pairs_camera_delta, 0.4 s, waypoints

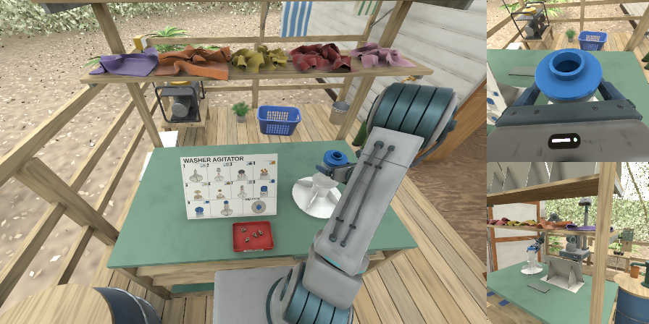R 373 13 803, -22 -28 93, 97 -17 17, 108. Base. Camera 826, 0 -70 -71

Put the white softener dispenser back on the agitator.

position x=+6 y=+13 z=-15 rotation rx=+0.1 ry=+0.1 rz=-0.1 | base forward=+0 left=+0 turn_left=+0.0
